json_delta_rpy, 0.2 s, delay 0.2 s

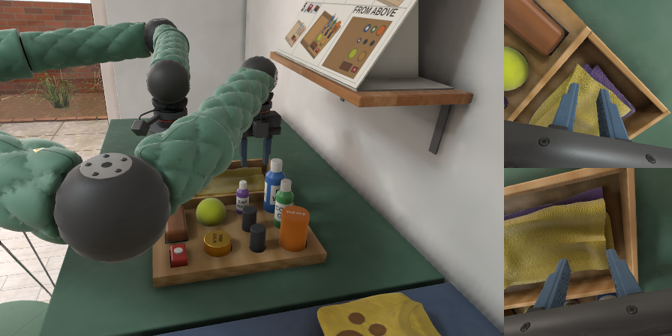R 809 -130 93, 1 0 -100, 100 2 1, 46. L 609 -163 91, 0 0 -100, -50 87 0, 24. Base. Camera 587 -893 460, 24 86 -44, 97 -25 4

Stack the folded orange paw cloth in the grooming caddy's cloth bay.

{"right": {"position": {"x": -0.3, "y": 2.3, "z": 0.4}}, "left": {"position": {"x": 0.2, "y": 4.9, "z": 0.7}, "rotation": {"roll": 0.1, "pitch": 0.0, "yaw": -1.0}}}
